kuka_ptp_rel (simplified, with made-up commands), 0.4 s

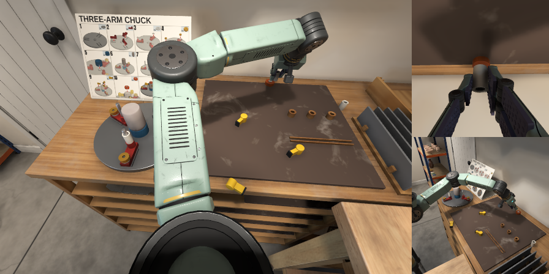R joints -13 107 90 86 106 76 113, 846 -320 956, 58 -11 -81, 18 98 0, 21. Torso joints 614. Camera 232 -4 1338, 63 -4 -78, -6 -100 0

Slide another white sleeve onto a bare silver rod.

PTP_REL {A1 -12.36, A2 2.89, A3 -3.53, A4 14.05, A5 -0.94, A6 5.34, A7 -10.60}
GRIP(12.0)
